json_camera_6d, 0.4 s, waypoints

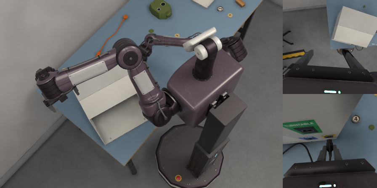R -43 -131 1846, -31 59 74, -49 -77 41, 21. L -325 29 1235, 8 42 90, 77 -60 22, 110. Base. Camera 1700, -7 -42 -90
{"right": {"position": [-0.043, -0.131, 1.846], "rotation": [-0.815, 0.237, -0.530, -0.490, -0.770, 0.409], "gripper": 0.021}, "left": {"position": [-0.325, 0.029, 1.235], "rotation": [-0.638, -0.675, 0.372, 0.767, -0.603, 0.219], "gripper": 0.110}, "base": [0.000, 0.000, 0.000]}

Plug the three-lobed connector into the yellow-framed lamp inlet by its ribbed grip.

{"right": {"position": [-0.047, -0.129, 1.846], "rotation": [-0.814, 0.237, -0.531, -0.491, -0.769, 0.409], "gripper": 0.000}, "left": {"position": [-0.325, 0.029, 1.235], "rotation": [-0.638, -0.675, 0.371, 0.767, -0.603, 0.220], "gripper": 0.110}, "base": [0.000, 0.000, 0.001]}
